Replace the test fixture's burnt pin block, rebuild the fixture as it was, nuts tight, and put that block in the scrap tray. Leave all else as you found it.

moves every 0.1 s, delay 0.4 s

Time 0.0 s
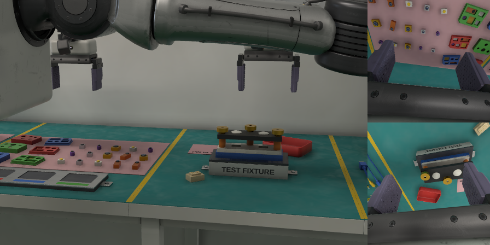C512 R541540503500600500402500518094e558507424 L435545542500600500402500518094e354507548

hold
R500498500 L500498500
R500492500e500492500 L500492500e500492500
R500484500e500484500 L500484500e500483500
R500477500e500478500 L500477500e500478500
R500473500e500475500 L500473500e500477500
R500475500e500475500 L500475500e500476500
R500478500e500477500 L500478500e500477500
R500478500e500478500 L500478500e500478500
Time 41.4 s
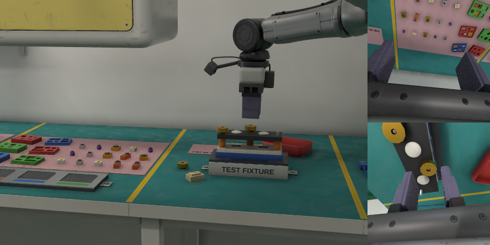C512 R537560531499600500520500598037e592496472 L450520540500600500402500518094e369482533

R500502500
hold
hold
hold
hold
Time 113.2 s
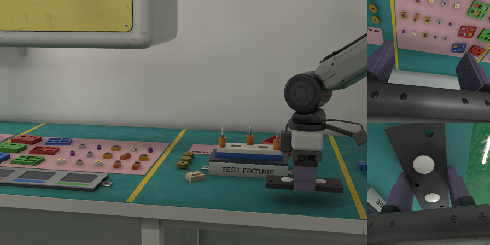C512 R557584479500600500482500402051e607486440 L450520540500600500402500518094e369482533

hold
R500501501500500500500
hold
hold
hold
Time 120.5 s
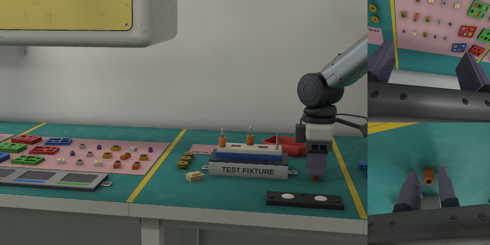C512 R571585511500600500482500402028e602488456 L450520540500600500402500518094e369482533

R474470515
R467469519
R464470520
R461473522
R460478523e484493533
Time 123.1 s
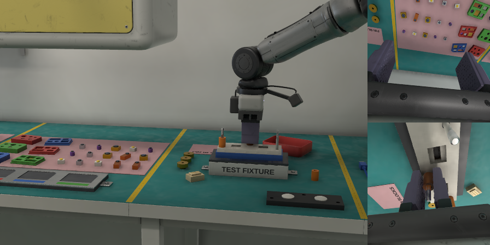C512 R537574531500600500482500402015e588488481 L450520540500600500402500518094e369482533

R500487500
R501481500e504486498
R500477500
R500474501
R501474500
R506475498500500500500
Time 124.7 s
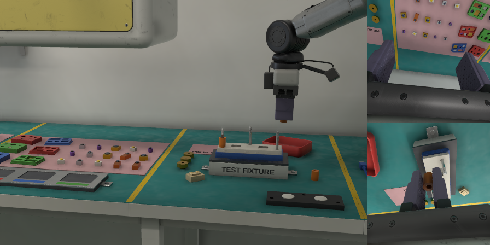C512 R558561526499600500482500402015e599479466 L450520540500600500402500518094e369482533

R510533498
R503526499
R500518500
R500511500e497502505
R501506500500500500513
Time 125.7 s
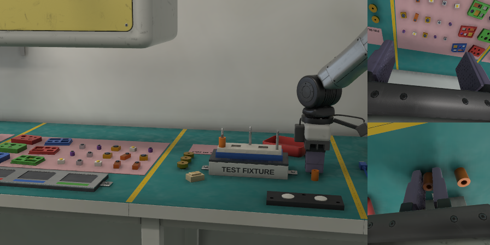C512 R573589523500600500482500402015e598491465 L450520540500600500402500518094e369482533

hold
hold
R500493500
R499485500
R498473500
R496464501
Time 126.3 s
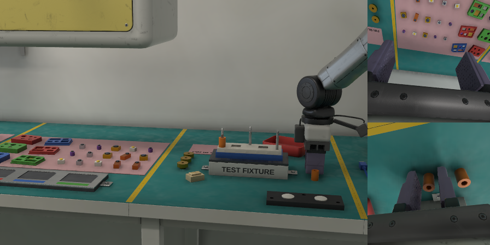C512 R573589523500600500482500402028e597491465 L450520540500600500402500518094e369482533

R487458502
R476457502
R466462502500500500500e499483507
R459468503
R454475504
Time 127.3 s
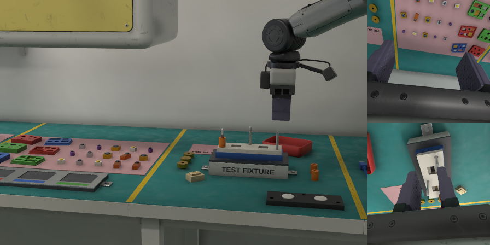C512 R550558524500600500482500402028e599478466 L450520540500600500402500518094e369482533

R467508502
R481512501
R492519500
R498526500
R500529500
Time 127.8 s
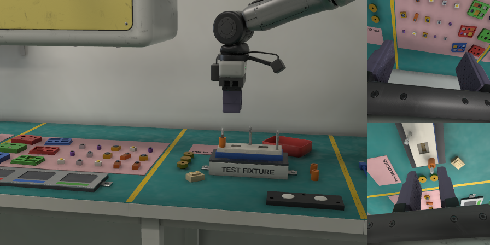C512 R523556527500600500482500402028e586480485 L450520540500600500402500518094e369482533

R500528500
R500522500
R501515500
R501509500
R500505500
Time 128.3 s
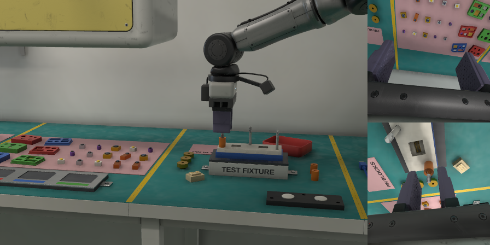C512 R520570527500600500482500402028e583488487 L450520540500600500402500518094e369482533

hold
hold
R500500500500500500472
hold
hold
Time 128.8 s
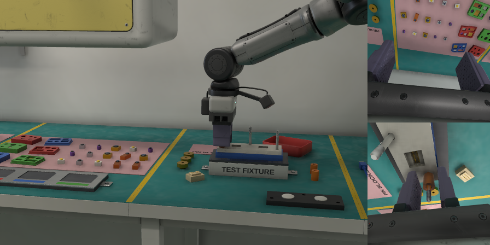C512 R521574527500600500482500402028e582491487 L450520540500600500402500518094e369482533

hold
hold
hold
hold
hold
R500493500
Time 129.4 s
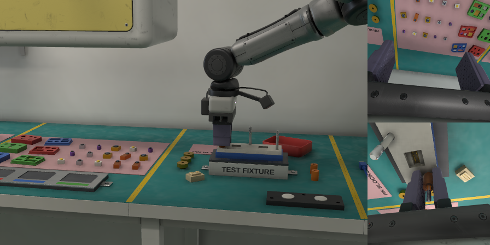C512 R521574527500600500482500402015e582491487 L450520540500600500402500518094e369482533

R500487500
R501481500e503487500
R501477500
R501474500
R502475501
R509478501
R519482503
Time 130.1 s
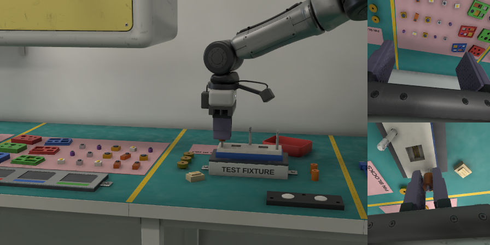C512 R521568527500600500482500402015e583486487 L450520540500600500402500518094e369482533

R532490504
R542497506
R547505506e516497478
R548511507e513498481
R548516506
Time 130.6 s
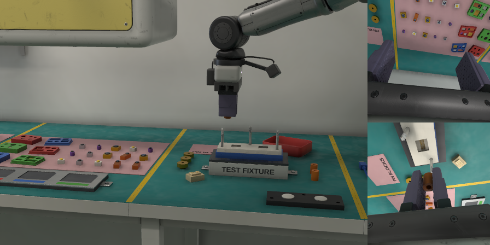C512 R527556527500600500482500402015e589480481 L450520540500600500402500518094e369482533

R547520506
R545524506
R542527506
R538531505
R533535504e497513501
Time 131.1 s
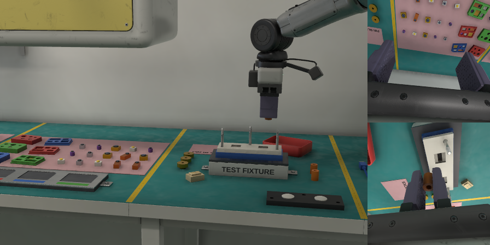C512 R553561531499600500482500402015e596481470 L450520540500600500402500518094e369482533

R521535503e494514506
R510531502
R503525501
R500518500
R499511500
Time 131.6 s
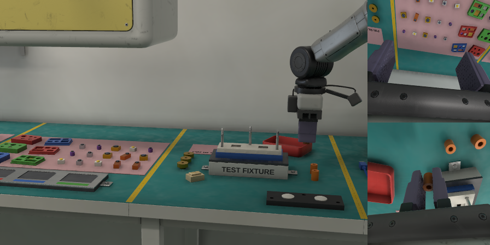C512 R572576533499600500482499402015e596486469 L450520540500600500402500518094e369482533

R500506500500500500513
hold
hold
R500500500
hold
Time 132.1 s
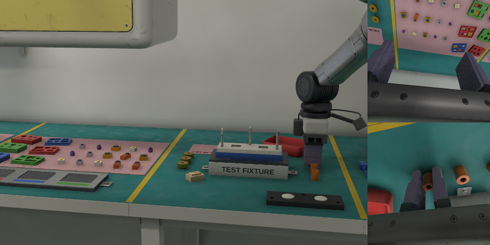C512 R575589534500600500482500402015e593493471 L450520540500600500402500518094e369482533

hold
hold
hold
R500493500
R499484500
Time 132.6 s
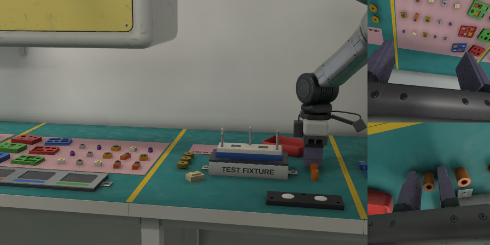C512 R575589534500600500482500402028e593493471 L450520540500600500402500518094e369482533

R498472500
R494463499500500500535e509479492
R484458497e508476494
R473458495
R463463493
R456470492
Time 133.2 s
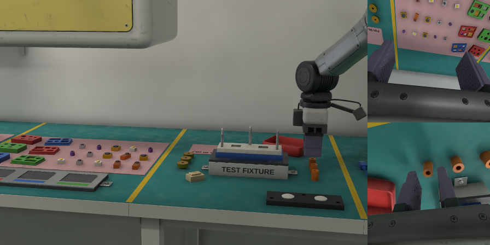C512 R574580534500600500482500402028e595490469 L450520540500600500402500518094e369482533

R451479492
R450488491500500500500
R456499491e488501519
R464509493e487505519
R477519496e489509515
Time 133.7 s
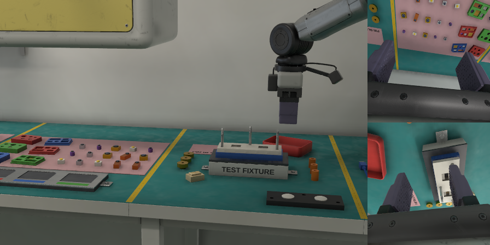C512 R556560530500600500482500402061e598480468 L450520540500600500402500518094e369482533

R490526498
R498530499
R500530500
R500524500
R500517500
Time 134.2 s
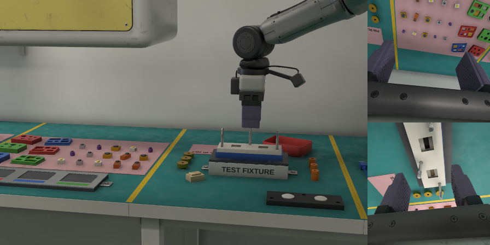C512 R537564527500600500482500402063e592481477 L450520540500600500402500518094e369482533

R500510500
R500505500
hold
hold
R500500500500500500460
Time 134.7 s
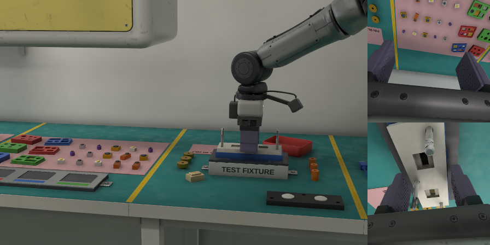C512 R536577527500600500482500402063e589489479 L450520540500600500402500518094e369482533

R500500500500500500460
R500500500500500500460
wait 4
R501500500500500500460
R501500500500500500490
R500500500500500500490
R500500500500500500490
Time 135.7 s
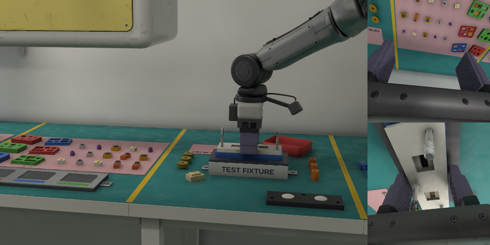C512 R536578527500600500482500402054e589490479 L450520540500600500402500518094e369482533

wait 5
R500494500
R500487500
R500480500
R500476500
R500473501
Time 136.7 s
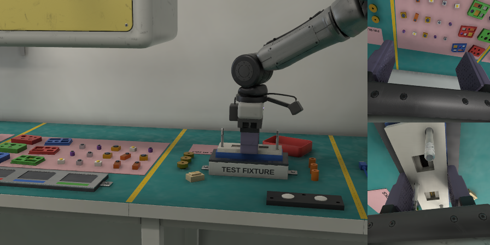C512 R537578527500600500482500402052e589490479 L450520540500600500402500518094e369482533

R500474500e504484498
R500475500
R499476500
R497482497
R494491493
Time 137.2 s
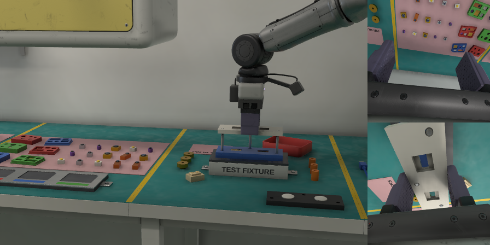C512 R537565527500600501482501402052e591485477 L450520540500600500402500518094e369482533

R487501484
R480508475
R474516468
R471521464
R471523463e490517509
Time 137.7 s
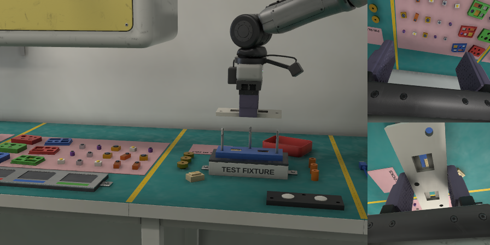C512 R535557524500600501482501402052e593479476 L450520540500600500402500518094e369482533

R471524464e488520510
R472526465
R472527465
R474528468
R479527473
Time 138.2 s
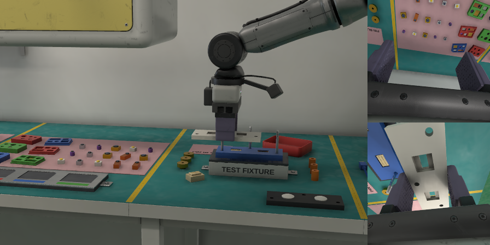C512 R520567506500600501482501402052e590486478 L450520540500600500402500518094e369482533

R486524482
R493520491
R498518497
R500516500
R501512500
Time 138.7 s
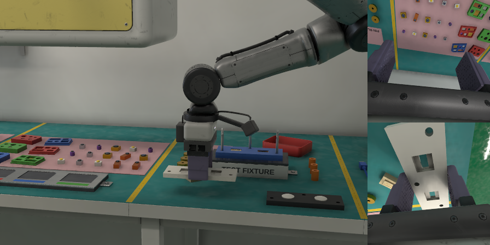C512 R506582489500600501482500402052e582502482 L450520540500600500402500518094e369482533

R500507500500500500511
hold
hold
hold
hold
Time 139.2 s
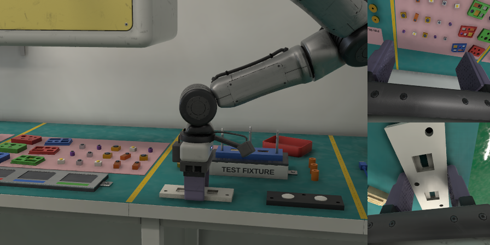C512 R505590488500600500482500402052e579509481 L450520540500600500402500518094e369482533

hold
R500494500
R500486500e502490504
R501478502
R504471505500500500504
R510466512
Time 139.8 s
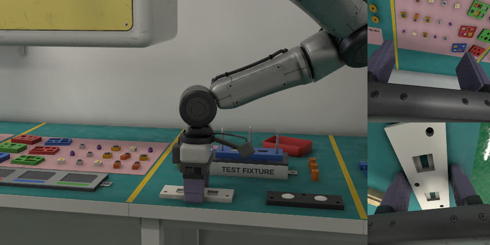C512 R505591488500600500482500402063e579509481 L450520540500600500402500518094e369482533

R517464521
R523466528
R525470532
R527475534
R528479536
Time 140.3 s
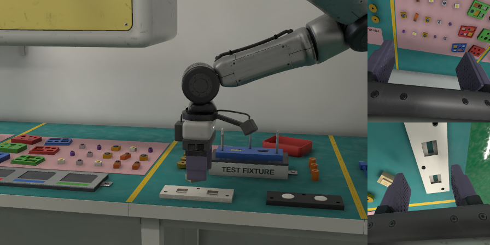C512 R507578490500600501482501402064e583500482 L450520540500600500402500518094e369482533

R530482537e508478494
R530486538
R528494536
R525502531
R518512522
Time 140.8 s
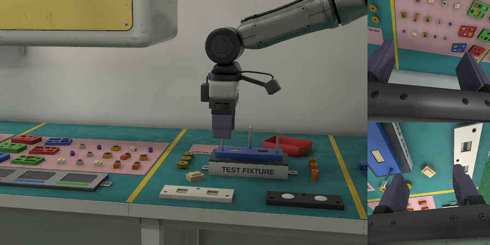C512 R523561510500600500482500402067e592482477 L450520540500600500402500518094e369482533

R511520513
R504526505
R501529501
R500530500e493513506
R500528499
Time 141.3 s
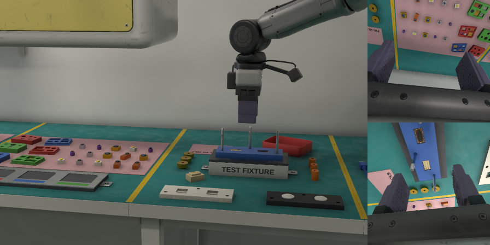C512 R535560525500600500482500402067e592481477 L450520540500600500402500518094e369482533

R500521500
R500514500
R500507500
R500504500
hold
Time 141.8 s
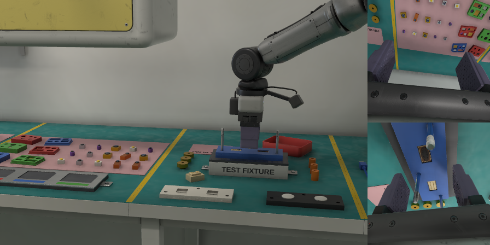C512 R537577527500600500482500402067e589489480 L450520540500600500402500518094e369482533

hold
R500499500500500500460
R500499500500500500460
R500500500500500500460
hold
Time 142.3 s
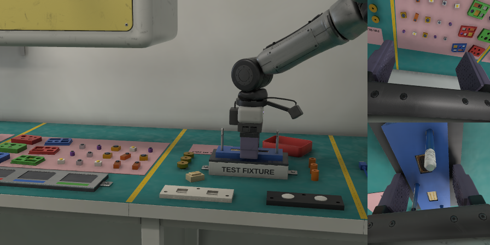C512 R537580527500600500482500402067e588491480 L450520540500600500402500518094e369482533

R500500500500500500460
R500500500500500500460
R500500500500500500490
R500500500500500500490
R500500500500500500490
hold
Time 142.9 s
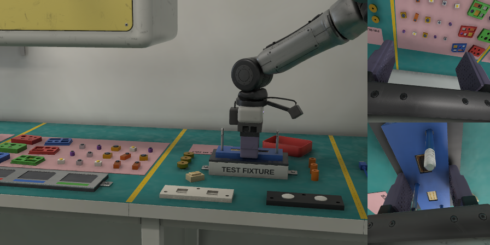C512 R537580527500600500482500402056e588491480 L450520540500600500402500518094e369482533

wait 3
R500494500
R500487500
R500479501
R500475500
R500473500
R500473500e504485498
R500473500e504483498
R500473498
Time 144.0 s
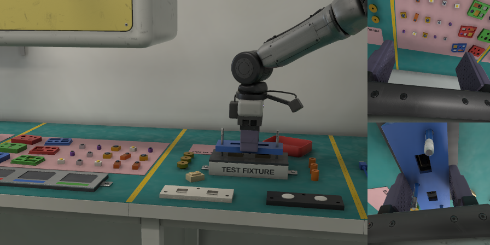C512 R537575527500600500482500402056e589488479 L450520540500600500402500518094e369482533

R499476492
R499481485
R498494476
R498507469
R497522464
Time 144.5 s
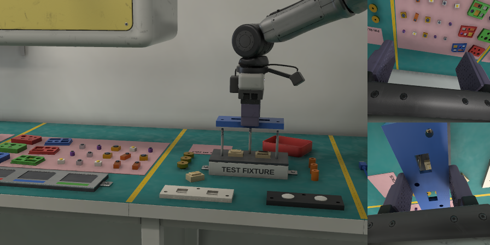C512 R536559526500600500482500402056e593479476 L450520540500600500402500518094e369482533

R497532464
R498540468
R498543475e498521497
R499543484e494520503
R499539492
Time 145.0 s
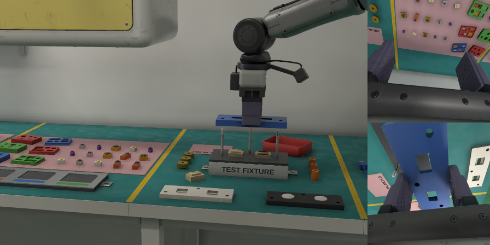C512 R535562510500600500482500402056e597483468 L450520540500600500402500518094e369482533

R500529497
R500519499
R500511500
R500507500500500500511
hold
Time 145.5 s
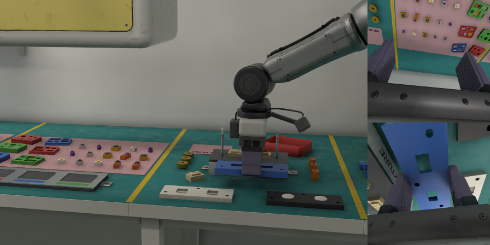C512 R534583501500600500482500402056e595493468 L450520540500600500402500518094e369482533

hold
hold
hold
hold
hold
